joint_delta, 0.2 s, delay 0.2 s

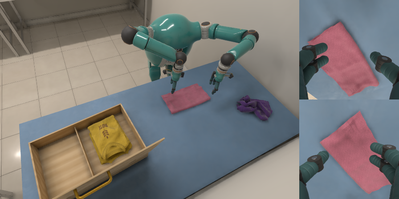R joints 150 63 -111 112 -64 72 90, 465 -125 159, 5 -2 -100, -93 38 -5, 67, tips 0 -43 146, 12 42 147, -12 42 147. L joints 128 64 -85 99 -74 86 40, 522 136 161, 5 -2 -100, 92 -39 5, 69, tips 0 44 145, 12 -43 147, -12 -42 146. Torso joints 385. Base. Camera 1116 -490 1030, -55 18 -82, 23 97 5

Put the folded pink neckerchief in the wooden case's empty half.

R520463478518534463669497t500501500i500498500m500498500 L486449509453501513359493t500497500i500503499m500502500 B500500500
